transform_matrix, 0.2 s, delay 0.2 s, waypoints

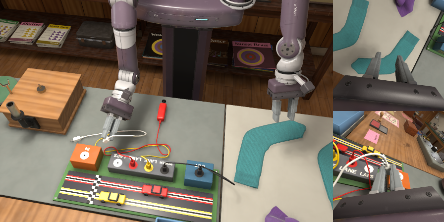R 562 -189 129, 92 -14 -38, 12 -80 59, 13. L 456 361 206, 37 16 -92, 24 -97 -8, 36. Base. Camera 1037 83 891, -62 -10 -78, -15 99 0
right matrix: 0.385 0.116 0.915 0.562 0.583 -0.799 -0.144 -0.189 0.715 0.590 -0.376 0.129; gripper: 0.013
left matrix: 0.898 0.239 0.368 0.456 0.191 -0.968 0.162 0.361 0.395 -0.075 -0.915 0.206; gripper: 0.036
base: 0.000 0.000 0.000

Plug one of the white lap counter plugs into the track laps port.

right matrix: 0.396 -0.273 0.877 0.583 0.054 -0.946 -0.320 -0.158 0.917 0.174 -0.359 0.125; gripper: 0.000
left matrix: 0.898 0.236 0.371 0.456 0.188 -0.969 0.160 0.360 0.397 -0.074 -0.915 0.206
